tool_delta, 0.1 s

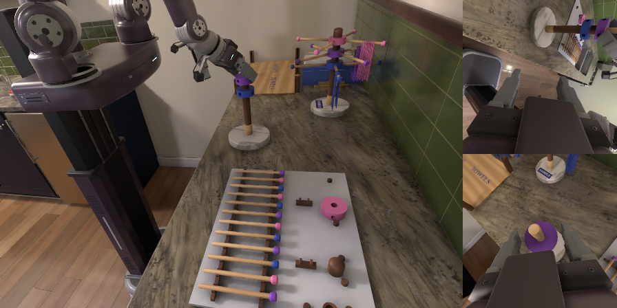R 10 261 817, 55 71 44, 63 0 -78, 74. L -137 304 1034, 28 64 -71, 3 -75 -66, 66. Base. Camera 508, -6 57 82, 99 11 0

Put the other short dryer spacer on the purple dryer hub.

R498500497500500500500 L500500500 B500500500
